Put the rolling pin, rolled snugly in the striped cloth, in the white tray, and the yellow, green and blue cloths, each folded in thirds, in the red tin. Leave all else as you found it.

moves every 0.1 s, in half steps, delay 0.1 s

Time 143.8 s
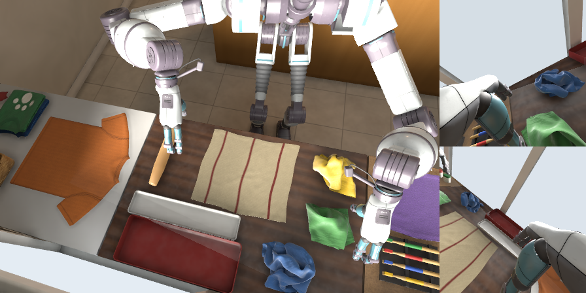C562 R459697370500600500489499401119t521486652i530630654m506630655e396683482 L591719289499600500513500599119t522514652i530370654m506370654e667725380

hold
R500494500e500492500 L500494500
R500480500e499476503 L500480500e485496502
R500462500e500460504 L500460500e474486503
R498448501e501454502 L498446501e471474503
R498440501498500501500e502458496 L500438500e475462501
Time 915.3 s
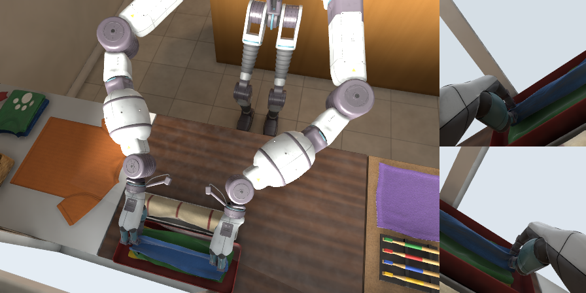C562 R419743293489591459476458413000t522557652i529575654m506570653e408666444 L486744274488591460524542587000t522445650i530428654m506432653e595685382

Rt501505496i500491497m500501500 Lt501497498i500508497m500499500
R497504502502500499500t500488501i501500500m500506502 L504504500502500499500t499512502i500498499m500492501
Rt499482502i500503501m500508502 Lt499517503i500494500m500491501
R498502501503500501500t499481502i500505501m500507501 L503502501502500499500t499517503i500492501m500492501
R501502502503500501500t499489501 L501500502502500499500t499509502i500495501
R497500502t500497500i500501500 L504500500t500503501m500499501
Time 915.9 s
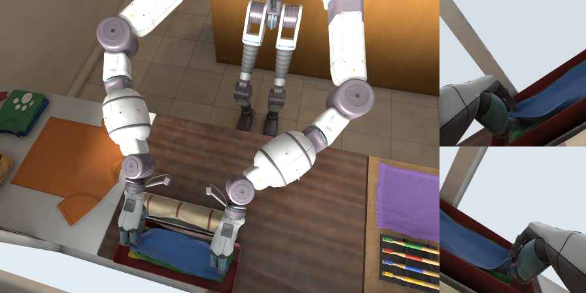C562 R418744293489591460476459412019t521538653i530578655m506578654e408665444 L487744275489591461525541588019t521462653i530422654m506422654e595685382

R489502504502500499500 L512500497502500499500t500499500
R479500508 L520500495e517490497
R471498510502500499500 L528498493
R469498511 L531498494503500501500
R474498511502500499500 L528498496
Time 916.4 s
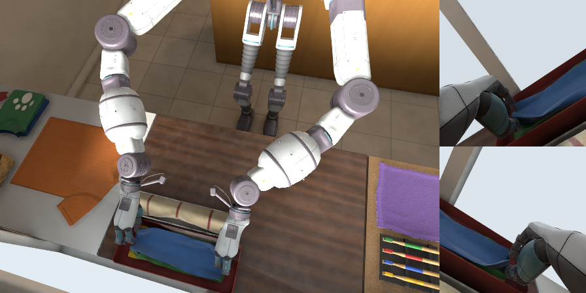C562 R413744295490592462476460411021t522537653i530578655m506578654e406664446 L492744273489592462525539589020t521462653i530422655m506422655e599684382

R482496508 L520496495502500499500
R490492506503500501500 L512494497502500499500
R493484504504500500500e496474498 L504484500503500498500
R496474505e495466499 L504472502506500499500
R498466504503500498500 L505464501506500499500
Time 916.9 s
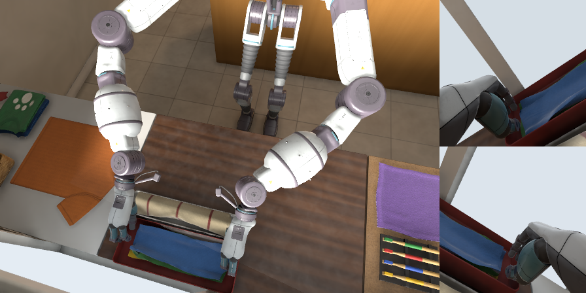C562 R410741297490593464476462411021t522537653i530578655m506578654e404659447 L495741273490593465525537590020t521462653i530422655m506422655e602681381

R501462506503500498500 L506460503506500499500
R502458508 L507460505
R505458513504500500500 L507456508506500499500e516468491
R509452523 L512454516e523466491
R515444533 L512444525506500499500
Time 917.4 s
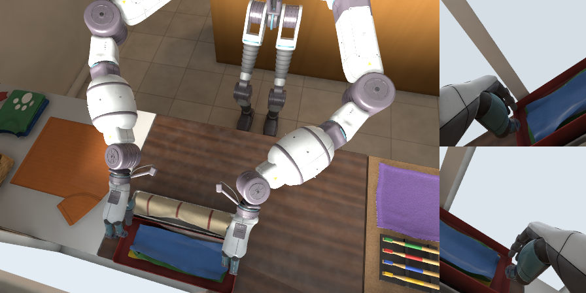C562 R411731300491594466475465410021t522537653i530578655m506578654e401651449 L497731275491595469526533591020t521462653i530422655m506422655e606674379

R519440540502500499500 L518442531508500498500
R522446543e473462534 L516444532508500498500
R518454536e479462528 L515454526506500499500
R513466527e483474523 L512466521
R508480514502500499500 L506482510503500498500
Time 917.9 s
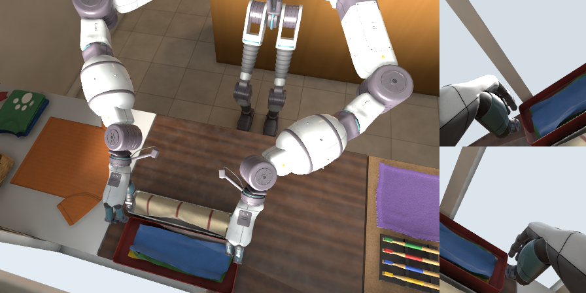C562 R415718309491594466475465410021t522537653i530578655m506578654e395644456 L501719282492596473526528592020t521462653i530422655m506422655e613669379

L502494503
hold
hold
hold
R504492511t500497500i500504500m500503500 L508492509t500503500i500497500m500497500
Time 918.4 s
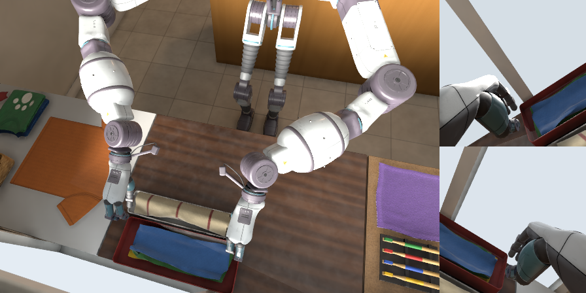C562 R416717310491594467475466409021t522537653i530578655m506578654e394642458 L501717283493596474526527593020t521462653i530422655m506422655e614668379

R508486521t500493500i500507500m500507500 L517486518t500507500i500493500m500493500
R513480530502500499500t500490500i500510500m500510500 L524478525t500510500i500491500m500490500
R515476533t500489500i500511500m500511500 L527476531t500511500i500489500m500489500e538486506
R514474536t500489500i500511500m500511500 L528474532t500511500i500489500m500489500e543484507
R515472538t500489500i500511500m500511500 L530474536t500511500i500489500m500489500e543484507
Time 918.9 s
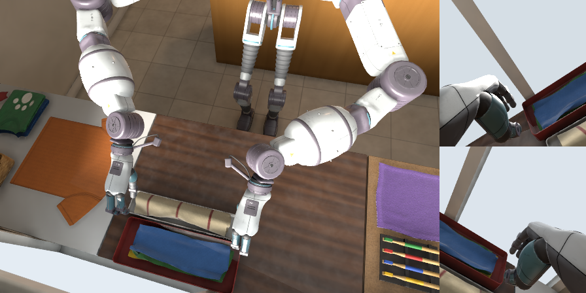C562 R418713316491594468475466409044t521526653i530590655m506590654e392641462 L506713288493596474526527593043t521473653i530410655m506410655e621666380

R517474541502500499500t500489500i500511500m500511500 L534476538t500512500i500489500m500489500e547488510
R520470542502500499500t500488500i500511500m500511500 L535470537t500512500i500489500m500489500
R519470545504500500500t500488500i500511500m500511500 L536468539t500512500i500489500m500489500
R520470546t500488500i500511500m500511500e486478531 L536470539t500511500i500489500m500489500
R519470545t500489500i500511500m500511500e485478534 L536472539t500511500i500489500m500489500
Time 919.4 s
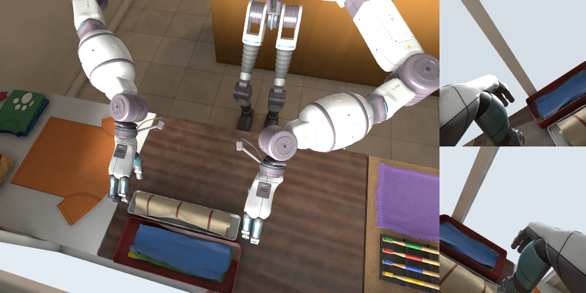C562 R423704328491595469475468409083t521507653i530610655m506610654e387636472 L516705299493596473526528593082t521493653i530391655m506391655e635663383

R519476545502500499500t500489500i500511500m500511500e487482530 L535474540t500511500i500489500m500489500
R518478543t500489500i500511500m500511500 L535476540t500512500i500489500m500489500
R517478541503500498500t500489499i500509500m500511500 L534476538t500511499i500491500m500489499
R519482540t500490498m500510500 L535484540t501510498i500491499m500490499
R519482540i500505499 L535482537e542486517
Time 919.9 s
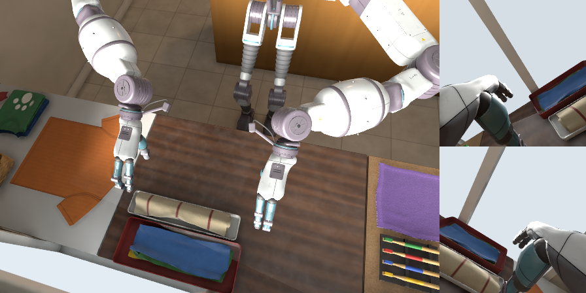C562 R427699339492595470474469408117t521489653i530626655m505627654e384633480 L525699309493596474526527593117t521510653i530373654m506373654e646660387

R522484543503500501500 L536482539e543486519
R521484544504500500500 L536482542e542488520
R523484544 L538484545e543490522
R523484544503500498500 L539484544e544488523
R524484546 L539486544503500501500e545488525
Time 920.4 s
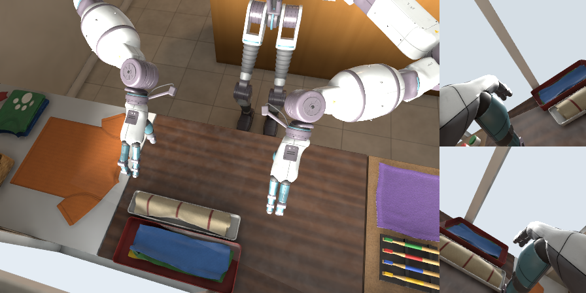C562 R433695349492596471475470408119t521486652i530628654m505630654e382632485 L533695318493596473526528593119t522514652i530370654m506370654e655658391

R524484546504500500500 L541484543
R524486546 L542486545503500498500
R523486544e492492523 L539486544503500498500
R523486544503500498500e493492520 L537486544
R522488543e495492519 L538488543
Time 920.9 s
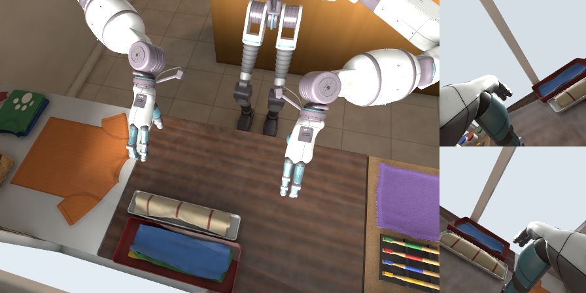C562 R438691360493596473474472407119t521486652i530628654m505630654e380631491 L543692329493597475526526593119t522514652i530370654m506370654e666655398

R521488541504500500500 L537488541
R522490538 L535488537503500498500
R521490536 L532490535
R516490532503500498500 L528490532
R514490529 L526492529
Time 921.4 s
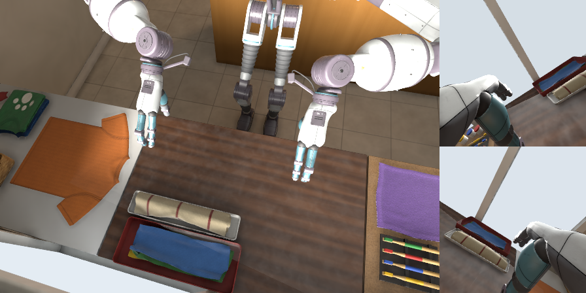C562 R444688370493597475474474407119t521486652i530628654m505630654e379630496 L552689339493597476526525593119t522514652i530370654m506370654e675653405

R515492526e498492513 L522492526503500501500
R513494523 L521494520
R510496517 L514496517
R505496509 L509496508
hold
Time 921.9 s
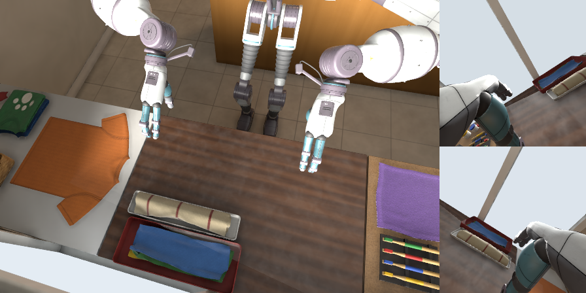C562 R447687376494597476474475407119t521486652i530628654m505630654e378629499 L557687345493597477526524594119t522514652i530370654m506370654e681652410

hold
hold
hold
hold
hold
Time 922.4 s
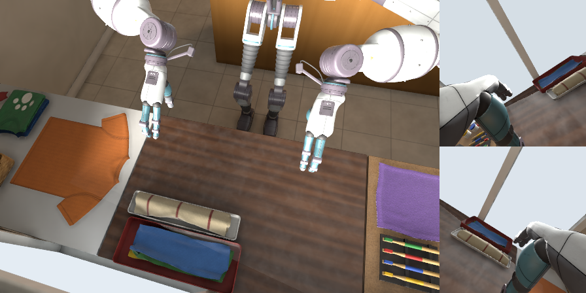C562 R447686376494597476474476407119t521486652i530628654m505630654e378629499 L557687345493597477526524594119t522514652i530370654m506370654e681652411

hold
hold
hold
hold
hold
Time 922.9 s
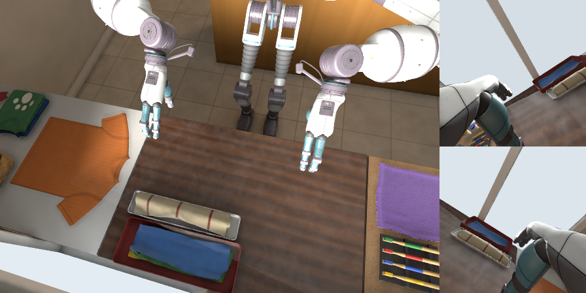C562 R447687376494597476474476407119t521486652i530628654m505630654e378629499 L557687345493597477526524594119t522514652i530370654m506370654e681652410

hold
hold
hold
hold
hold
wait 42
done
